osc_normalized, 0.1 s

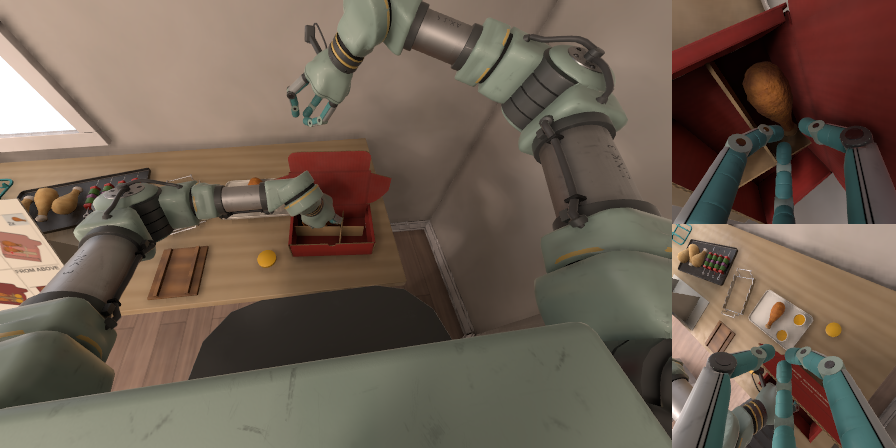R 607 -7 329, 28 50 -82, 8 -86 -50, 11, tips 0 -21 147, 9 5 147, -8 5 147. L 501 -34 66, 36 -24 -90, 93 5 36, 20, tips 0 28 146, 7 -5 147, -15 -9 146. Base. Head -8 56. Camera 98 -10 633, 55 -7 -83, -13 -99 0

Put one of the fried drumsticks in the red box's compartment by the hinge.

[0.000, 0.000, 0.000, 0.000, 0.000, 0.000, 0.85, 0.000, 0.000, 0.000, 0.000, 0.000, 0.000, 0.000, 0.000, 0.000, -0.004, 0.003, 0.129, 0.000, 0.000, 0.000, 0.60, 0.000, 0.010, -0.005, 0.008, -0.009, -0.001, -0.004, -0.007, 0.000, 0.000, 0.000, 0.000, 0.000, 0.000]
